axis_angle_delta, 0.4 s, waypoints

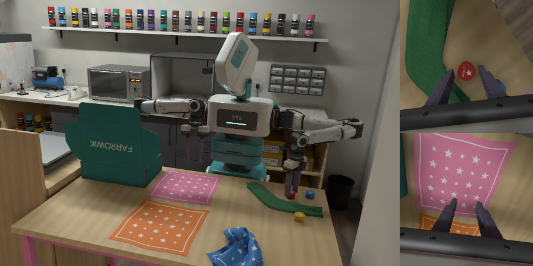R 355 -156 144, 17 4 -98, -10 99 2, 45. L 298 302 31, 1 0 -100, -87 50 -1, 58. Base. Camera 1704 224 747, -92 -24 -32, -27 96 4

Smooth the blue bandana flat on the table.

right position: 3.8 1.1 1.2; rotation: 0.27 -0.04 -0.96 26.0
left position: 0.0 0.0 5.7; rotation: -0.49 0.53 0.69 0.5
